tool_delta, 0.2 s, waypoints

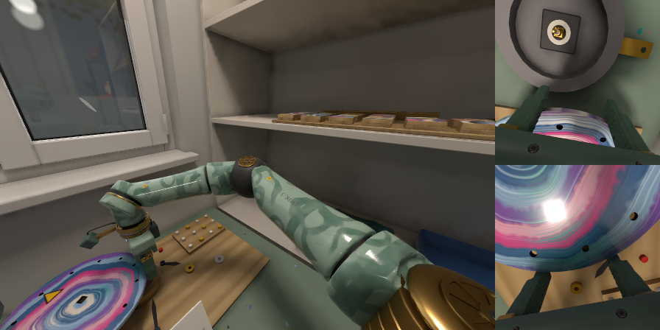R -276 414 332, 1 100 2, -72 -1 70, 72. L -457 419 146, -1 100 -1, -72 0 70, 71. Base. Camera 519, 0 35 94, 100 0 0

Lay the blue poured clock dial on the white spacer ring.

R550474497501502516499 L529505499500498517499 B500500500
